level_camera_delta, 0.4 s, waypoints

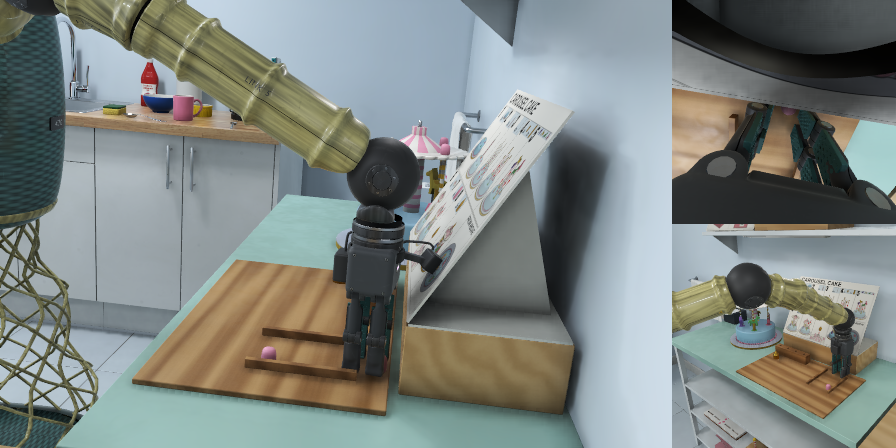R 68 375 805, 0 100 0, -23 0 -97, 32. Base. Camera 1244, 2 25 97, 100 -8 0

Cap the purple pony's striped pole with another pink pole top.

R500499500500500500468 B500500500
